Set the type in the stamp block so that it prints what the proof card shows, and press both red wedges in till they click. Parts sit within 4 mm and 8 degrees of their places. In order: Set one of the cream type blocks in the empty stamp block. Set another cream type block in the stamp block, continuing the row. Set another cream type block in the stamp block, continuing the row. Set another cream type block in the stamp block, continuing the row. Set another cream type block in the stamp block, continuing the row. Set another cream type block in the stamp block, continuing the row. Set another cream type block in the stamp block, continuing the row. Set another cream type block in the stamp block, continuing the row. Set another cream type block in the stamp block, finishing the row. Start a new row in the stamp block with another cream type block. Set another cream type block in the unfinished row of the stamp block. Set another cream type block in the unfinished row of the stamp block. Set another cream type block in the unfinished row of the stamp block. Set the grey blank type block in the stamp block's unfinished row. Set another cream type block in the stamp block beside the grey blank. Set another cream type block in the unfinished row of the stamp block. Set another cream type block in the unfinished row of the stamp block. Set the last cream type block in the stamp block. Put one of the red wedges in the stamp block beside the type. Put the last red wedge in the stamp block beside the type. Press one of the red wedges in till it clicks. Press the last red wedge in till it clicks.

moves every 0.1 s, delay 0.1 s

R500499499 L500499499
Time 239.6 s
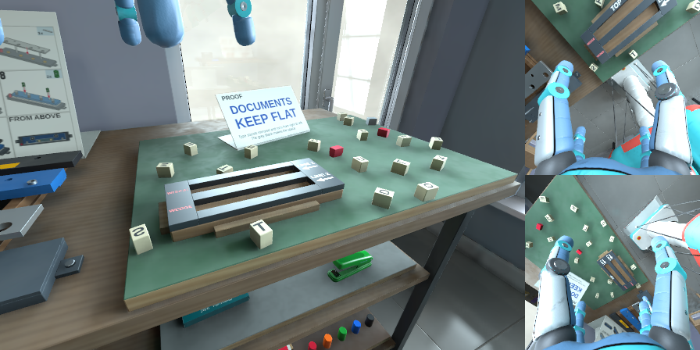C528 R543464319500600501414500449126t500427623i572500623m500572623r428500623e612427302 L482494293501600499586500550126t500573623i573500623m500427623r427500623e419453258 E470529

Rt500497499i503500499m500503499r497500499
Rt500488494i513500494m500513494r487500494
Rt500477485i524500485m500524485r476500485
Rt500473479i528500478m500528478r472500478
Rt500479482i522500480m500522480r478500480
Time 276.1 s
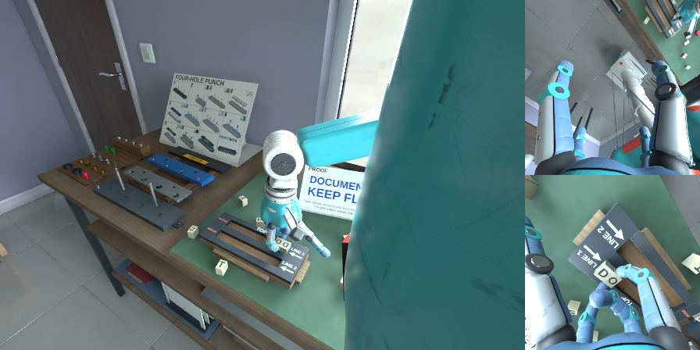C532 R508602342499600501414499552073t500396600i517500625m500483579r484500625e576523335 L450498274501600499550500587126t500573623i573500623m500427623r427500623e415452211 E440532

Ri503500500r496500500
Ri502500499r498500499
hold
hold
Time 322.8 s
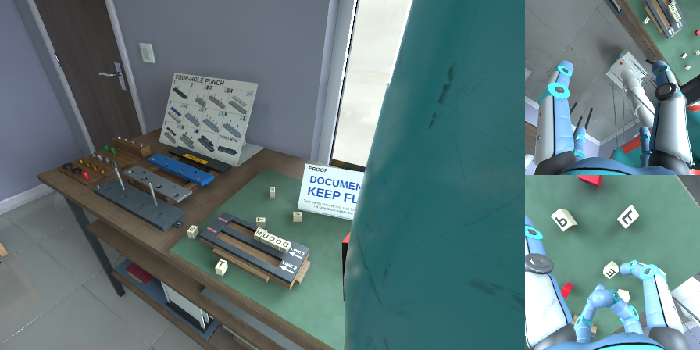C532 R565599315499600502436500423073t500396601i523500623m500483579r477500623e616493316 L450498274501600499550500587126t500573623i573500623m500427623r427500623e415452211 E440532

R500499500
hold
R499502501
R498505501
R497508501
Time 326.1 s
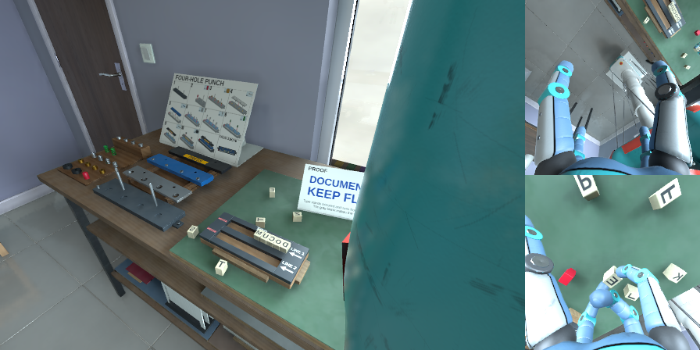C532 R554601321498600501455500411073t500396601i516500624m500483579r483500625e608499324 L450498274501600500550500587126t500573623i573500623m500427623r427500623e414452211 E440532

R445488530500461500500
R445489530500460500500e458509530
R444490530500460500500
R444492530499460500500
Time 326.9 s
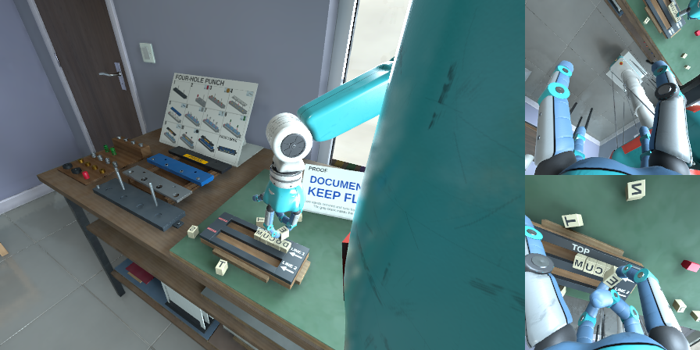C532 R506594346499600500563501423073t500396601i516500624m500483579r483500625e571506348 L450498274501600500550500587126t500573623i573500623m500427623r427500623e415452211 E440532

R472501514500479500500
R486501507500489500500
R495500503
R499499500501499501500
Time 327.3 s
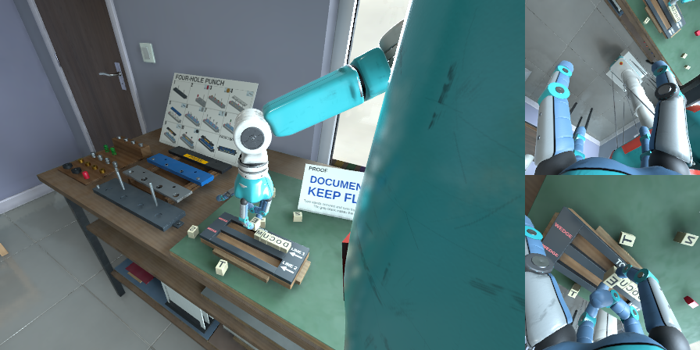C532 R493595352499600499584501446073t500396601i516500624m500483579r483500625e559509350 L450498274501600499550500587126t500573623i573500623m500427623r427500623e415452211 E440532

hold
R501499500
R501500500
R501503500
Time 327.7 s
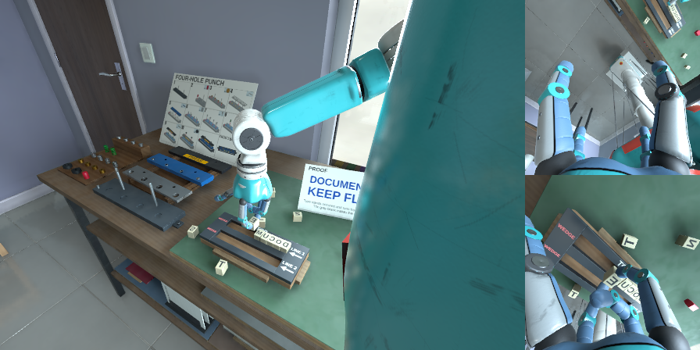C532 R493595352498600500585502447073t500396601i516500624m500483579r483500625e559509350 L450498274501600499550500587126t500573623i573500623m500427623r427500623e415452211 E440532

R500507499500499500500
R500507498
R499506497
R499506496
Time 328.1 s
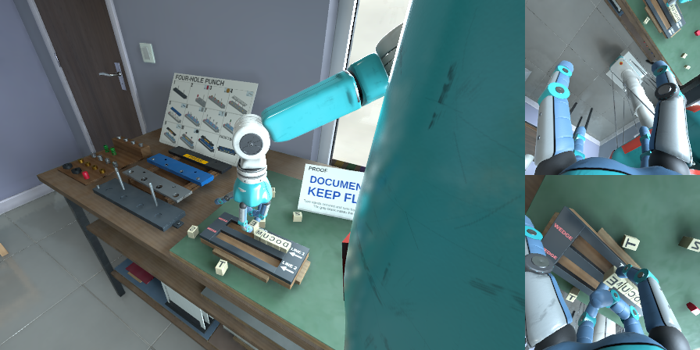C532 R493598352498600500585502448073t500396601i516500624m500483579r483500625e558510350 L450498274501600499550500587126t500573623i573500623m500427623r427500623e415452211 E440532

R500506496
R502505498
R503504499
R502502499
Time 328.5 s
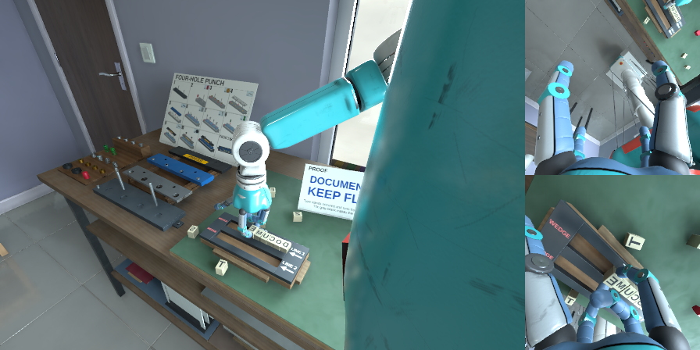C532 R493601351498600500585501448073t500396601i516500624m500483579r483500625e557512349 L450498274501600499550500587126t500573623i573500623m500427623r427500623e415452211 E440532

hold
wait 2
Ri504500500r496500500
hold
hold
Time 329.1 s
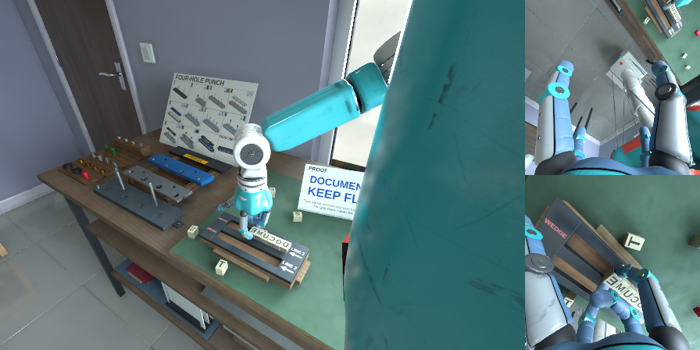C532 R493602351498600500585502448073t500396601i516500624m500483579r483500625e558513348 L450498274501600499550500587126t500573623i573500623m500427623r427500623e415452211 E440532

Ri504500500r497500500
Ri502500500
Ri502500499r499500499
hold
hold
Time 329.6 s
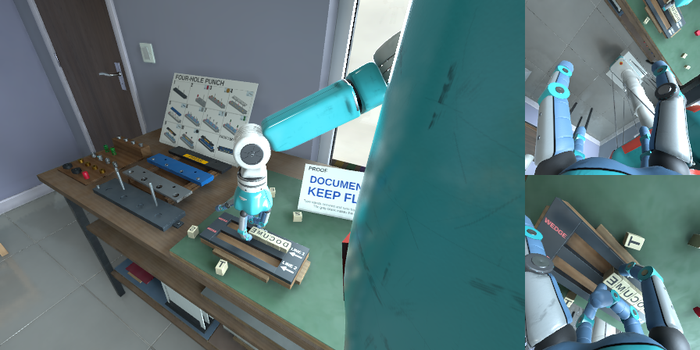C532 R493602351498600500585501448073t500396601i521500624m500483579r479500624e558513348 L450498274501600499550500587126t500573623i573500623m500427623r427500623e415452211 E440532

hold
R506489503500506500500
R512480508500512500500
R523481515500522500500
R532489520500531500500
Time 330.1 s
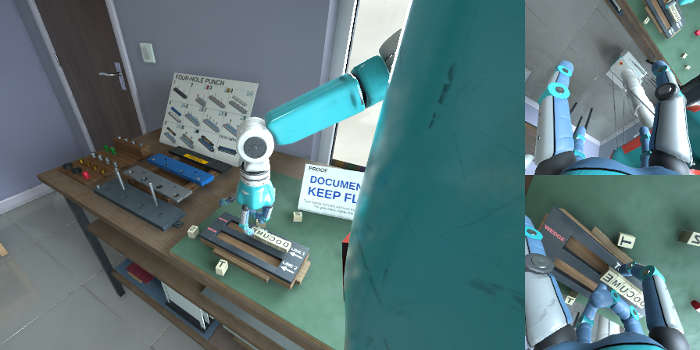C532 R495598353498600500581502441073t500396601i521500623m500483579r479500624e561510349 L450498274501600499550500587126t500573623i573500623m500427623r427500623e415452211 E440532

R537497524500536500500e528490496
R537501525500538500500
R537504524500537500500
R535505522500535500500
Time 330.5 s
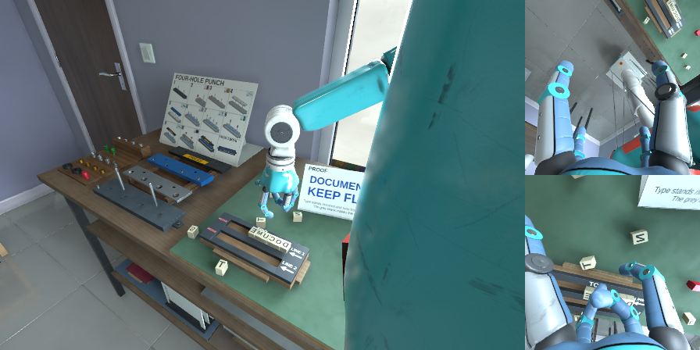C532 R510596362498600500542501409073t500396601i521500623m500483579r479500624e571505348 L450498274501600499550500587126t500573623i573500623m500427623r427500623e415452211 E440532

R527505517500527500500
R517504511500517500500
R508502505500508500500
hold
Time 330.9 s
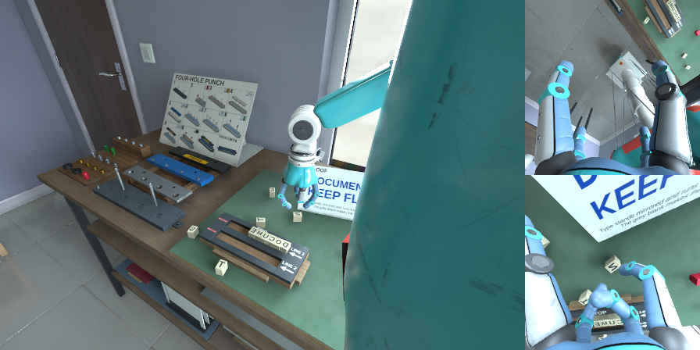C532 R521599370498600500503500400073t500396601i522500623m500483579r479500624e577503347 L450498274501600499550500587126t500573623i573500623m500427623r427500623e415452211 E440532

hold
hold
R500503499500501500500
R499508499500502500500
R499512500501502500500
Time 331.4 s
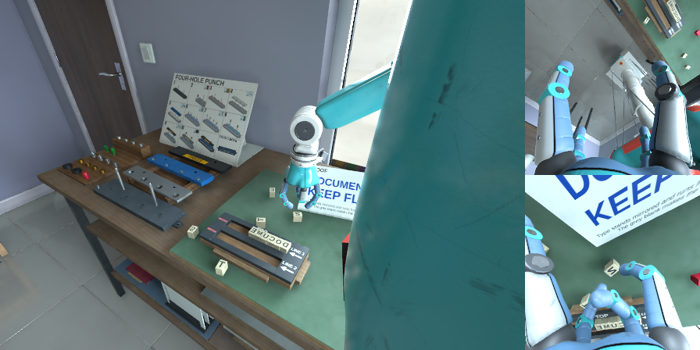C532 R522600370498600500500500400073t500396601i522500623m500483579r479500624e577504346 L450498274501600499550500587126t500573623i573500623m500427623r427500623e415452211 E440532

R499513500501502500500
R500511500
R501507500
R501503499
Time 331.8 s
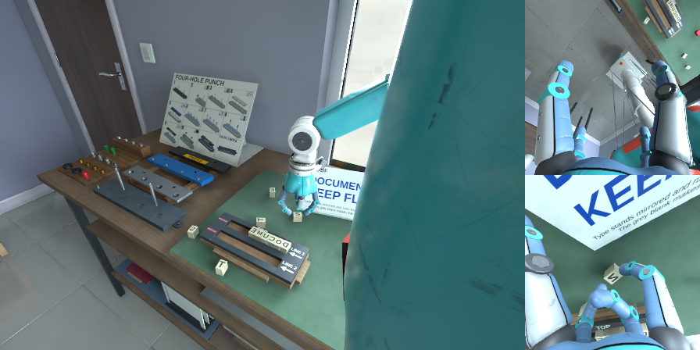C532 R521605370498600500497500400073t500396601i522500623m500483579r479500624e575508345 L450498274501600499550500587126t500573623i573500623m500427623r427500623e415452211 E440532

hold
R500499500
hold
Ri496500501r504500501
hold
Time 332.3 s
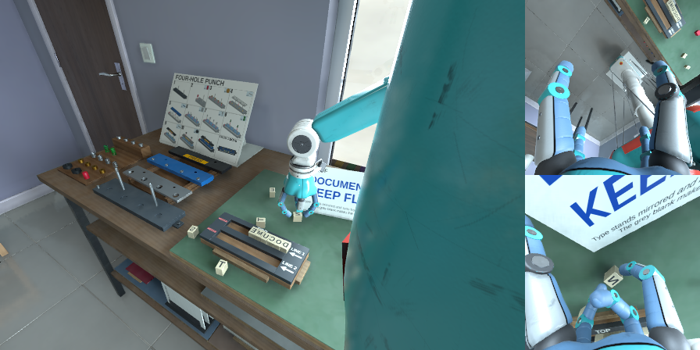C532 R521606371498600501497500400073t500396601i522500623m500483579r479500624e575509345 L450498274501600499550500587126t500573623i573500623m500427623r427500623e415452211 E440532

hold
Ri495500500r505500499
Ri495500499r505500499
Ri495500499
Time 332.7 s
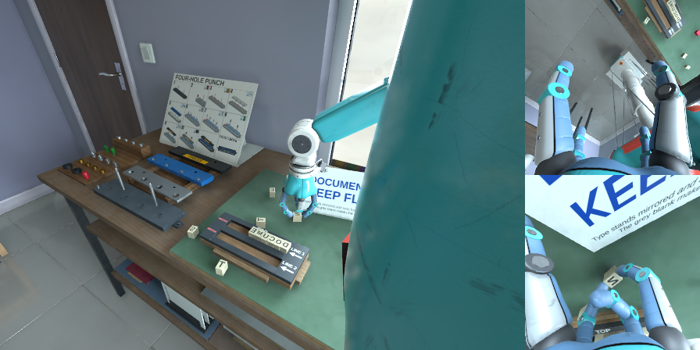C532 R521606371498600501497500400073t500396601i518500625m500483579r483500624e575509345 L450498274501600499550500587126t500573623i573500623m500427623r427500623e415452211 E440532

Ri493500497r507500497
Ri492500497r508500497
hold
Rr508500497
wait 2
R495490496500494500500
R487482493500487500500
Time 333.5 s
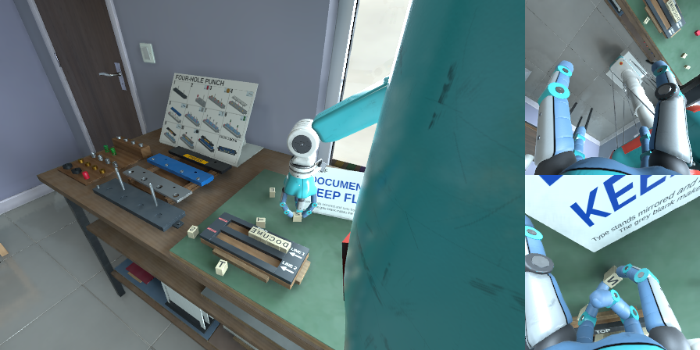C532 R521606370498600500498500400073t500396601i516500624m500483579r484500624e575509345 L450498274501600499550500587126t500573623i573500623m500427623r427500623e415452211 E440532

R475479488500477500500
R465481483500468500500
R460484480500463500500
R460486479499462500500
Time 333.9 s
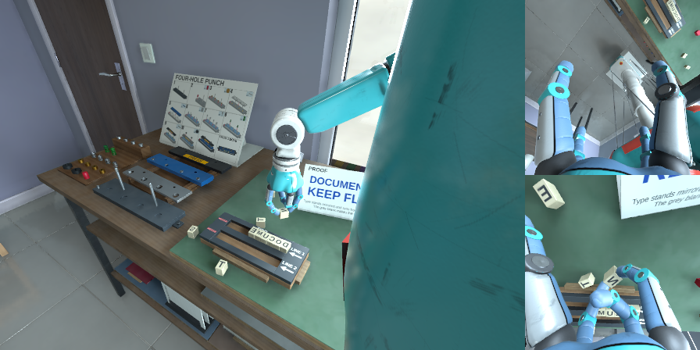C532 R509598365498600501535501406073t500396601i516500624m500483579r484500624e571506348 L450498274501600499550500587126t500573623i573500623m500427623r427500623e415452211 E440532

R460490479499462500500
R462493481500464500500
R472498485500473500500
R482501491500483500500
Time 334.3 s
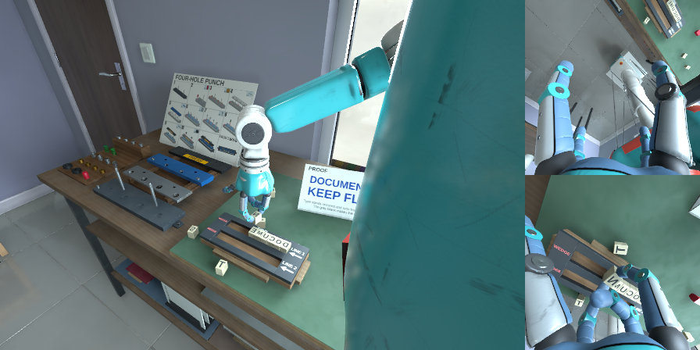C532 R492595356498600500579501438073t500396600i516500624m500483579r484500624e560509350 L450498274501600499550500587126t500573623i573500623m500427623r427500623e415452211 E440532

R492501495500492500500
R498499498500497501500
hold
R501499500
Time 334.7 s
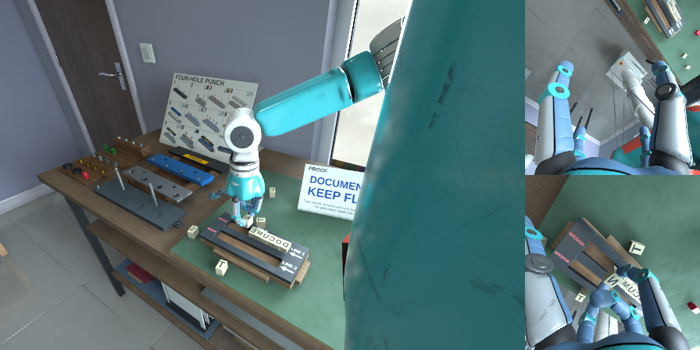C532 R489595354498600500585502448073t500396601i516500624m500483579r484500624e555510350 L450498274501600499550500587126t500573623i573500623m500427623r427500623e415452211 E440532

hold
R501503499500501500500
R501507499500502500500
R500508498
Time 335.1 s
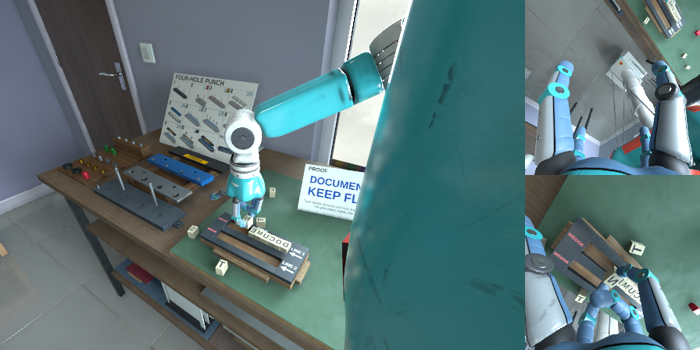C532 R489597354498600499585502447073t500396601i516500624m500483579r484500624e556510350 L450498274501600499550500587126t500573623i573500623m500427623r427500623e415452211 E440532

R499507498
R499506497
R500505497
R501505498
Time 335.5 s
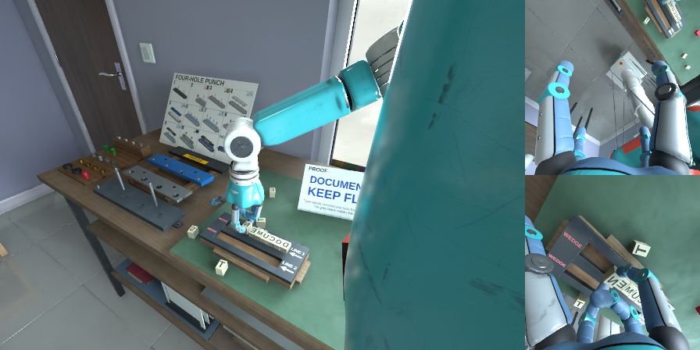C532 R489600353498600499584502446073t500396601i516500624m500483579r484500624e554513349 L450498274501600499550500587126t500573623i573500623m500427623r427500623e415452211 E440532

R502505499
hold
R501500499
hold
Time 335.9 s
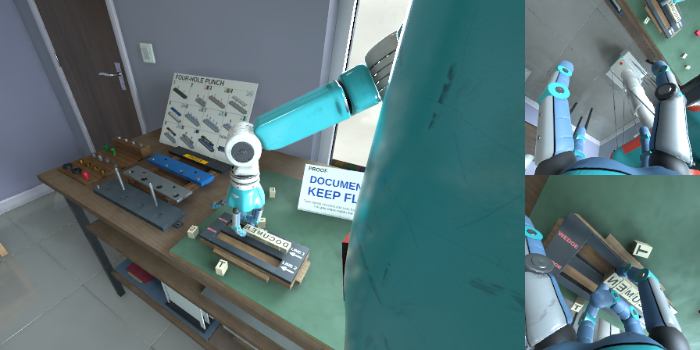C532 R489602353498600500584502446073t500396601i516500624m500483579r484500624e554514348 L450498274501600499550500587126t500573623i573500623m500427623r427500623e415452211 E440532

hold
Ri504500500r496500500
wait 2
Ri503500500r496500500
Rr498500500
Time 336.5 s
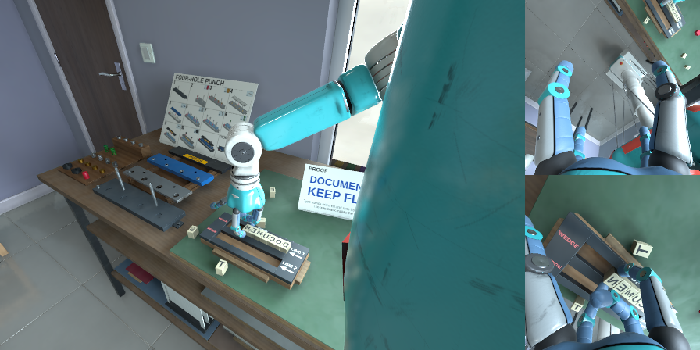C532 R489602353498600500584502446073t500396601i520500624m500483579r481500624e554514348 L450498274501600499550500587126t500573623i573500623m500427623r427500623e415452211 E440532

Ri501500499r498500499
hold
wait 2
R503489503500510500500
R506481507500523500500
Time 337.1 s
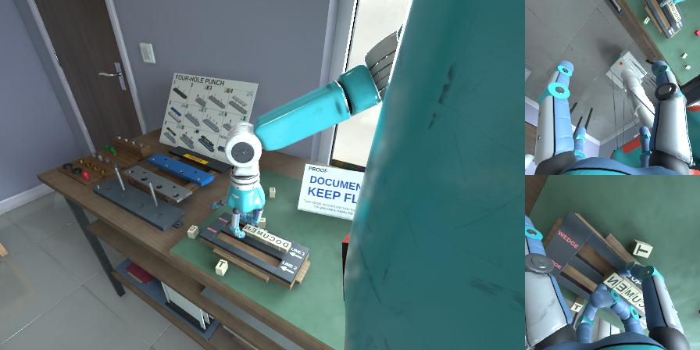C532 R489602353498600500584502446073t500396601i521500623m500483579r479500623e554514348 L450498274501600499550500587126t500573623i573500623m500427623r427500623e415452211 E440532

R510483513500539500500
R513492516500551500500
R514499518500557500500
R513503518500556500500e510510492
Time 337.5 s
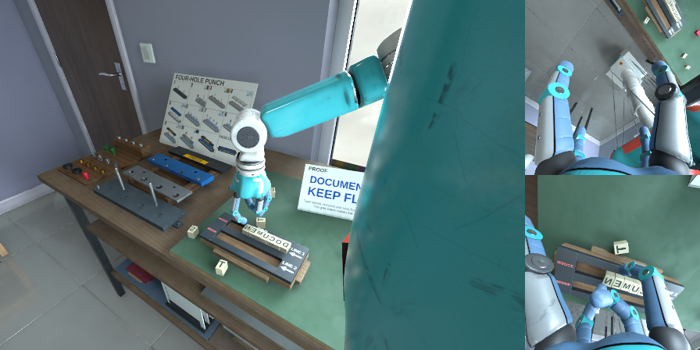C532 R493597358498600500545501411073t500396601i521500623m500483579r479500623e559512349 L450498274501600499550500587126t500573623i573500623m500427623r427500623e415452211 E440532

R511505514500545500500
R508505509500531500500
R504502505500516500500
hold
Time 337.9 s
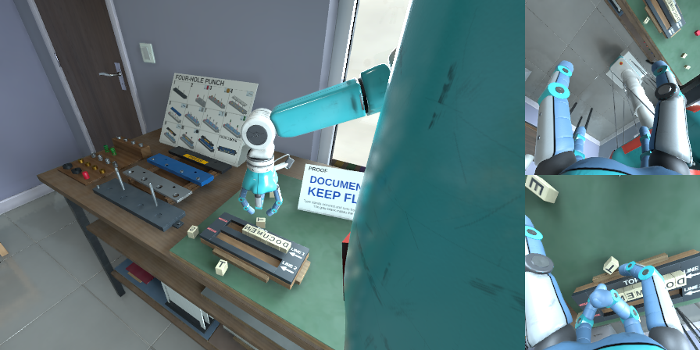C532 R497599364498600499481499402073t500396601i521500623m500483579r479500623e562515346 L450498274501600499550500587126t500573623i573500623m500427623r427500623e415452211 E440532

hold
hold
R500503499
R500508499
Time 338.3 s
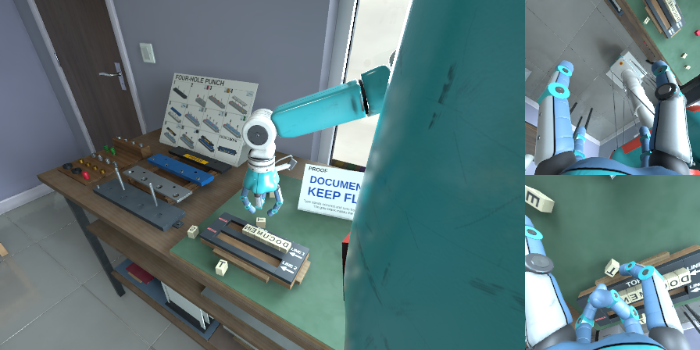C532 R498599365498600499476499403073t500396601i521500623m500483579r479500623e562516346 L450498274501600499550500587126t500573623i573500623m500427623r427500623e415452211 E440532

R500512499500499500500
R500513500
R500511500501499500500
R501507499
